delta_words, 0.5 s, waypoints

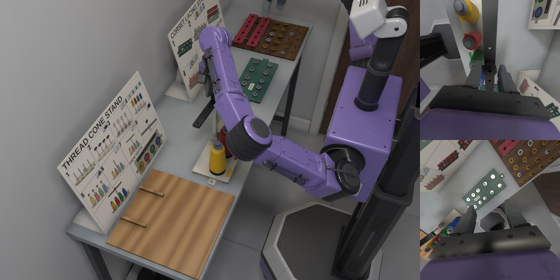R 225 820 1367, -10 99 14, 79 0 61, 64. L 13 905 998, 0 100 0, -79 0 61, 37. Base. Camera 1131, 0 75 66, 100 0 0

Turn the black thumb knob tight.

R right 0 L right 0 close 13 B500500500
